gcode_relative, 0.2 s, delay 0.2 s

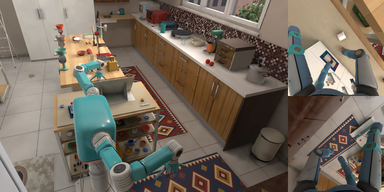R 360 -514 228, 1 0 -100, -7 100 0, 18, tips 0 -16 123, 95 0 110, 0 16 123, -96 0 108. L 160 765 151, -16 -1 -99, -6 100 0, 43, tips 0 28 123, 96 0 108, 0 -28 123, -96 0 109. Base. Camera -39 -1066 1202, 31 77 -56, 94 -35 4

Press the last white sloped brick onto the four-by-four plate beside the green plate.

T1 G91 G1 X-0.6 Y-0.2 Z0.1 A0.0 B-0.1 C0.0 S19.1
T2 G91 G1 X-9.4 Y11.3 Z-27.5 A0.4 B0.9 C-4.8 S42.6
